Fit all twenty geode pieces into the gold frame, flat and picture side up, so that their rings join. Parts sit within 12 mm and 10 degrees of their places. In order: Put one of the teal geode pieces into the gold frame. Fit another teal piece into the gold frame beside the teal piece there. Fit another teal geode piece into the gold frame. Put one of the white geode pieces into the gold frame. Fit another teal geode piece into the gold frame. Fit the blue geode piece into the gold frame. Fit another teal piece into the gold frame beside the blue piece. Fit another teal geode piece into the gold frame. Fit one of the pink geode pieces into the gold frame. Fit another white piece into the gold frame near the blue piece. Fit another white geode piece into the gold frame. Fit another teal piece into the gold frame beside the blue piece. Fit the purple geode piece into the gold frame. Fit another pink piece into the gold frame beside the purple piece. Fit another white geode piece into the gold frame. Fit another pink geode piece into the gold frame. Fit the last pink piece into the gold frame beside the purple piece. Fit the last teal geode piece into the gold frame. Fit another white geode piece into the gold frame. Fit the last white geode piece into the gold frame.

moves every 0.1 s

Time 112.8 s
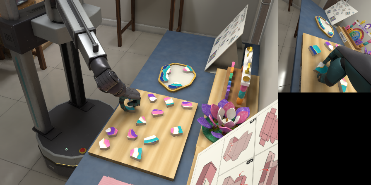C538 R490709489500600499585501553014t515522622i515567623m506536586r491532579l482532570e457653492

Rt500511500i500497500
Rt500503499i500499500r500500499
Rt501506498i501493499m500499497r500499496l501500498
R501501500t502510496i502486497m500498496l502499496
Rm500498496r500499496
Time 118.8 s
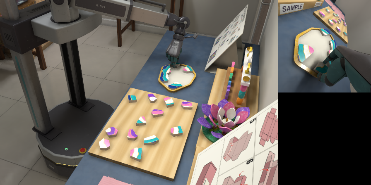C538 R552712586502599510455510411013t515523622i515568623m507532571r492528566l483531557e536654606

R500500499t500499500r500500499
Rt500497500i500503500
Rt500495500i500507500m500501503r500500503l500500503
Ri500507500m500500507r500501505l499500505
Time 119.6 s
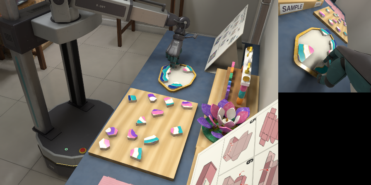C538 R552712586502599510455510411022t515518622i515576623m507533580r492530573l482532565e536654606

R500493498t501499500i500502500l500501503
R500488493500497500500t501495500i500506500m500501503r499501503
R500485486500493499500t500494500i500506500m500501503r500501503
R501483471499484498500m499501503r500501503l500500502
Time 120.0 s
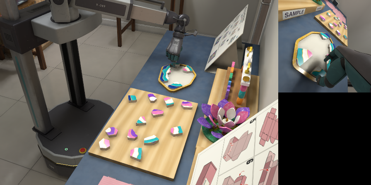C538 R553707582503599510462510408030t515513622i515582623m507535584r491531577l482533568e535650604

R502484455498476498500m499502503
R503488442497469498500l500500503
R503492436497465497500m500501501
R503496433497463497500
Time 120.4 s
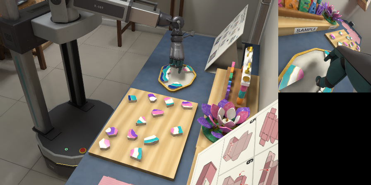C538 R554702559501600508506507400032t515512622i515583623m506536587r491531578l482532570e525646587

R502499432497463497500
R502500431497463497500
R502500432497463497500
R503500432496463498500
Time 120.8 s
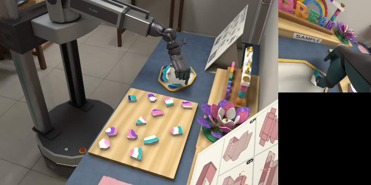C538 R555702531501600505557504418032t515512622i515583623m506536587r491531579l482532570e514646561

R503500432496463498500
R503500433497464498500
R503501435497466498500
R502502445498472498500
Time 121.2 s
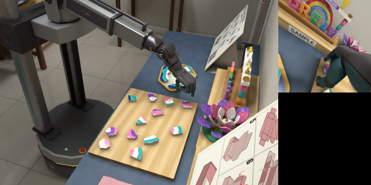C538 R556702504501600500589500455032t515512622i515583623m506536587r491531579l482532570e510647530

R502504459499479499500
R501505476499487499500
R500505490
R500503498
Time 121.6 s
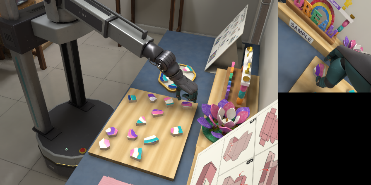C538 R557704496502600500595498470032t515512622i515583623m506536587r491531579l482532570e509649515

R500501499
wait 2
R500503500
R500507500
R500509500
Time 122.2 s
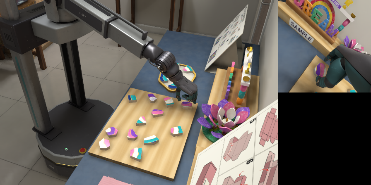C538 R557706496502600500595498469032t515512622i515583623m506536587r491531579l482532570e509651516

R500509499
R500508499
R500507499t500502500i499497500
R500505500t500505500i499493500
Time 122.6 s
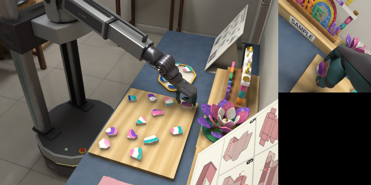C538 R557709496502600499595498469032t515512622i515582623m506536587r491531579l482532570e509654515

Rt500508500i500490500
Rt500510500i500494500
Rt500504500i500498500
Rt501500499i501495500m500500499r500500499l501500500
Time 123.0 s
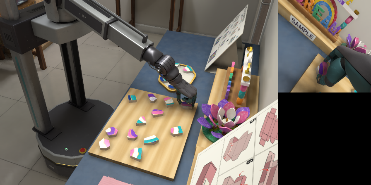C538 R557709496502600499595498469024t515518622i515577623m506536587r491531579l482532570e509654516

Rt501505498i501488499m500499496r500499496l501499497
Rt501510497i502485498m500498496l502499496
Rt500512498i501488499m500498496r500499496
Rt501515497i501487498m500498496r500499496l502500496
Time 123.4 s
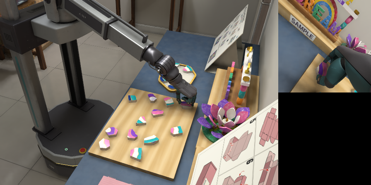C538 R557709496502600499595498469023t515516622i516574623m506535583r491531575l483531567e509654516

Rm500498496r500499496l501499496
Ri501486498m500499496r500499496l501499496
Rm501499496r500499496l501499496
Rt501514498m501499496r500499496l501500496
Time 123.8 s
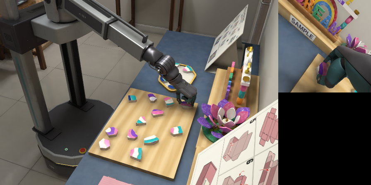C538 R557709496502600499595498469021t515517621i515574623m507533578r492529571l484530562e509654516

R499497499m500499496r500499496
R499494501500501500500m500499496r500499496l500500498
R499489507500505500500m500500496r500500496l500500498
R498486516500511500500
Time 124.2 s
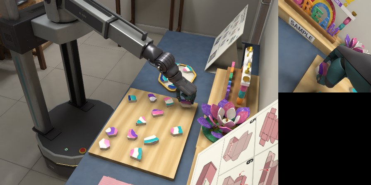C538 R556706498502600499593498465021t515517622i515574623m507532572r492528567l483530557e509652517

R496486529500520501500m500500497r500500497l500501499
R494488541500527501500
R494492549500533500500m500500498r500500497
R493496552500535500500
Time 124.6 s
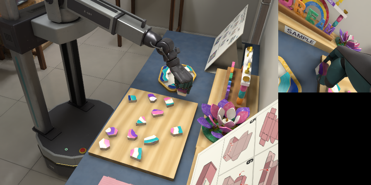C538 R554702515501600499572499431021t515517622i515574623m507532570r492528565l483531556e509647539

R493498553500536500500
R493499553500536501500
R493500552500536501500
R493502552500537500500
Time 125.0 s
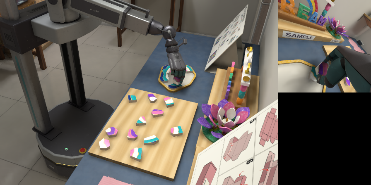C538 R550702538501600499528499404021t515517622i515574623m507532569r492528564l483531556e514647566

R493505552500536500500
R493508549500534501500
R494510541500528502500
R496511530501520502500
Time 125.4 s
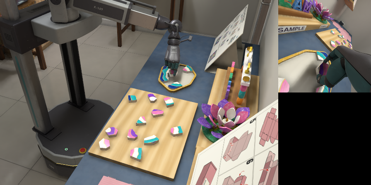C538 R548705556501600497484497401020t515518622i515573623m507532569r492528564l483531556e523649586

R498510517501512501500
R499507507
R500504502
hold
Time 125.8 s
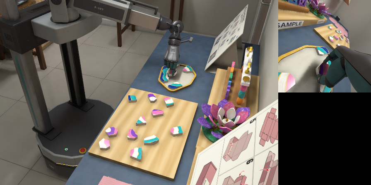C538 R547707560501600498477498403020t515518622i515573623m507532569r492528564l483531556e526652590

hold
R500500498501500500500
hold
R500500499501500501500
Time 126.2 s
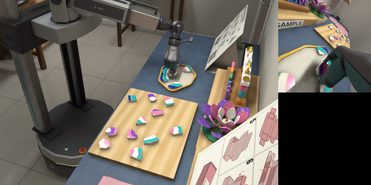C538 R547707559500600498477498403020t515518622i515573623m507532569r492528564l483531556e526652590

R501501499501498504500
R503502498501497506500
R502502498501497504500
R501503499
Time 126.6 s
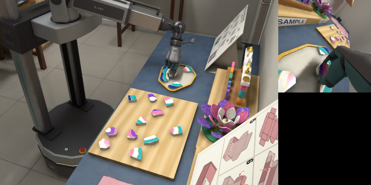C538 R548708559495600499480498402020t515518622i515573623m507532569r492528564l483531556e528652589

R500505499
R500507499
R499508499
R498507499
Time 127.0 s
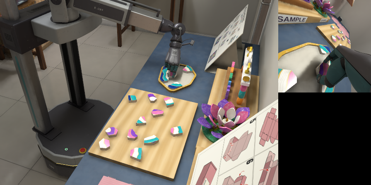C538 R548711559495600499481498402020t515518622i515573623m507532569r492528564l483531556e528655589

R497505499
R497503500t500510498i501489499
R498502500t500503500i500496500r500500499
R499502499t500499500i500501500r500500501
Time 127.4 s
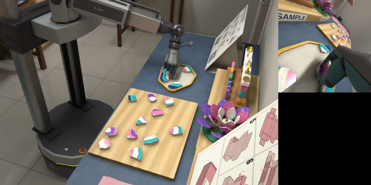C538 R547712560495600499481498402021t515517622i515574623m507532569r492528564l483531556e527656589

Rr499500500
R500500499t500499500i500501500r500500499
Ri500501500r500500499
Rt500497500i500503500
Rt500494500i500507500m500501505r500500503l500499504
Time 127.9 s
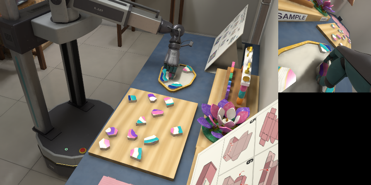C538 R546713560495600499481498402025t515514622i515577623m507532569r492528565l483531556e527656589

Rt500495500i500508500m500502509r500501506l499500505
Rt500498500l499500509
Rm499503509r499503506l500500505
Rm499502508r499502507l500501509
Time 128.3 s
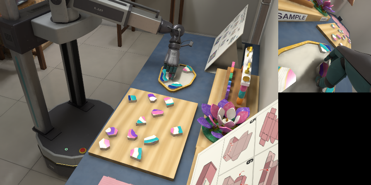C538 R546713560495600499481498402033t515511622i515584623m507535580r492530573l482531564e527656589

R500497499m499501503
R500493498t500502500i500499500m500501505r500501504l500502506
R500488493500497500500t500503500i500498500r500500501l500501502
R499485484501493500500t500508499i500493500m500500501r500499498l501500499
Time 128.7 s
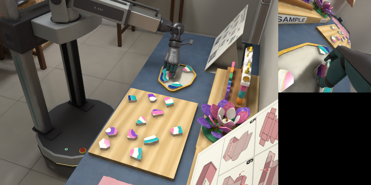C538 R547709558495600499483498401031t515513622i515582623m506536586r491532578l482532570e527654588

R498483468501486500500t500499500i500499500m500501501r500499500l500500501
R497483453501479499500t500498500i500501500
R496486441501473498500r500500501
R495491434501470498500t500499500m500500501
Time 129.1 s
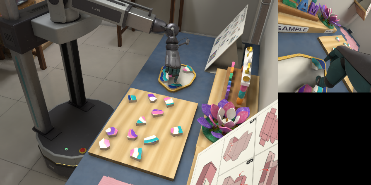C538 R545703538496600500515501401032t515512622i515582623m506537586r491531579l482532570e518647573

R494496430501468498500
R495498430501468498500
R495500430500468498500
R495500430500468497500
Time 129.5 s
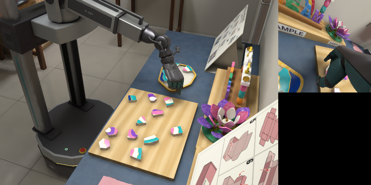C538 R543702510497600500558502418032t515513622i515582623m506536587r491531579l482532571e506646545

R495500430500468497500
R495500429500468497500
R495500429500468498500
R495500430500468498500
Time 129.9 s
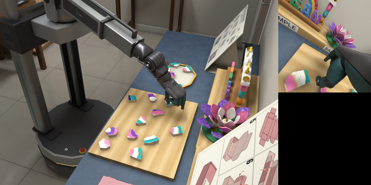C538 R541702481499600500588501453032t515513622i515582623m506536587r491531579l482532571e498647512

R495501432499469497500
R495501435499470497500
R496502447499475498500
R498504462499482499500
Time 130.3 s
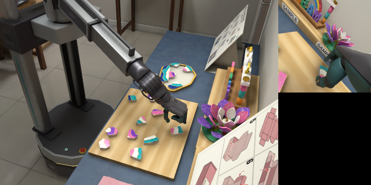C538 R540702459502600500599498487032t515513622i515582623m506536587r491531579l482532571e496649478

R499505478499490500500
R499504490500496500500
hold
R500501500
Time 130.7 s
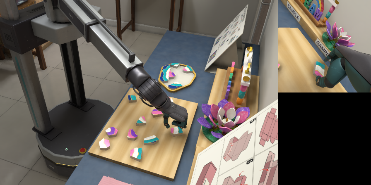C538 R539704453502600500600498496032t515513622i515582623m506536587r491531579l482532571e496650470

hold
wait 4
R500500501
hold
hold
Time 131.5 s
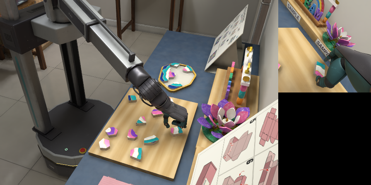C538 R539704453502600500600498496032t515513622i515582623m506536587r491531579l482532571e496651470

hold
R501503499
R501507499
R500509500
R500509500
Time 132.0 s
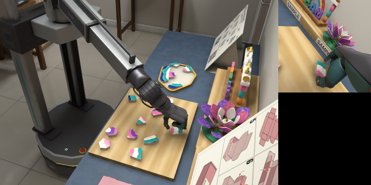C538 R540706453502600500600498496032t515513622i515582623m506536587r491531579l482532571e496653470

R500508500
R500507500t500501500i500498500
R500505500t500505500i500495500
Rt500508500i500491500
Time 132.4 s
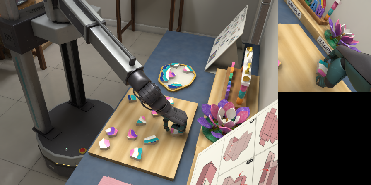C538 R540709453502600500600498496030t515514622i515580623m506536587r491531579l482532571e496655470

Rt500511500i500490500
Ri500495500
Rt500499500r500500499
Rt500504498i501491499m500499497r500499497l501500498
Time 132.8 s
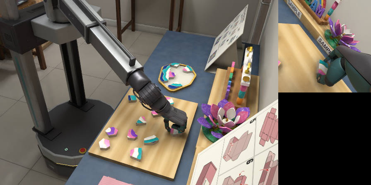C538 R540709453502600500600498496023t515518623i515576623m506536587r491531579l482532571e496655470

Rt501509497i502485498m500498496r500499496l502499496
Rt501512497i501487498m500498496r500499496
Rt501516497i501487498m500498496r500499496l502500496
Rm500498496r500499496l502500496
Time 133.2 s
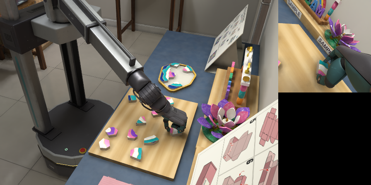C538 R540709453502600500600498496021t515517622i515573623m507534582r492530574l483531565e496655470

Rm500499496r500499496l501499496
Rt501515497m500499496r500499496l501499496
Rm500499496r500499496l500499496
R500497500m500499496r500499496
R500494502m500499496r500499496l500500498
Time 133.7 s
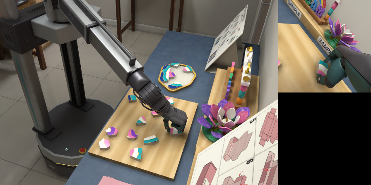C538 R540709453502600500600498496020t515517622i515573623m507532576r492528569l483530560e496655470

R502490509500503500500m500499496r500499496
R505487519500507500500
R508486535500513500500m500500497r500500497l500501499
R510487549500518500500
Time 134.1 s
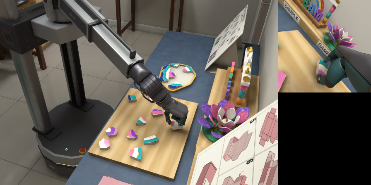C538 R541704461502600500599497486020t515517622i515573623m507532572r492527567l483530558e497650480

R513491559500522500500
R514495563500524500500
R515498565500524500500m500501499r500501498
R514500565500524500500
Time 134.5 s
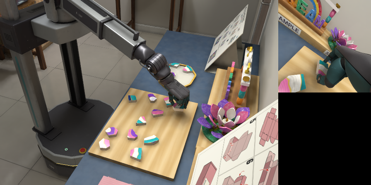C538 R547702487502600499589497454020t515517622i515573623m507532571r492528565l483531557e501648512

R515500565501524500500
R515500564501524500500
R515501565500525500500
R514502565500525500500
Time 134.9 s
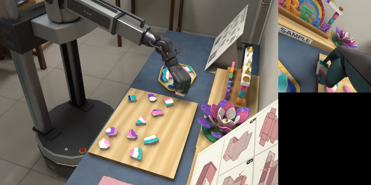C538 R553702515502600498568497427020t515518622i515573623m507533570r492528565l483531557e509647544

R514504562500524500500
R513508558501523500500
R511510547501519500500
R508510534501514500500
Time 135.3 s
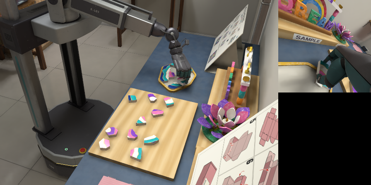C538 R558705539502600497542497409020t515518622i515573623m507533570r492528565l483531557e519650569

R504508519501508501500
R502506507
R500504501
hold
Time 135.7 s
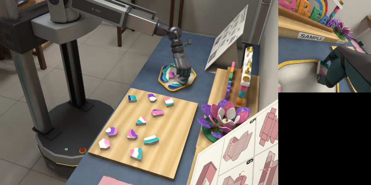C538 R559707544501600498535498406020t515518622i515573623m507533570r492528565l483531557e522652574

R500500499
hold
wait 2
R500500498
hold
